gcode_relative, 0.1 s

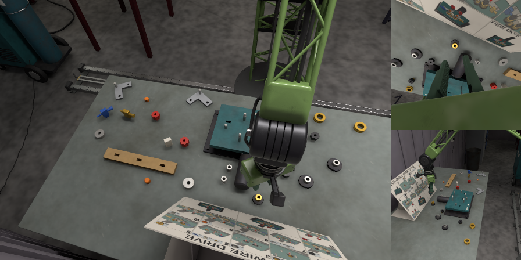R 996 3 985, -1 0 -100, 58 -82 0, 30. Base. Camera 1261 -34 1648, -49 -23 -84, -27 96 -10

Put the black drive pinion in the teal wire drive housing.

G91 G1 X-0.7 Y0.2 Z-8.7
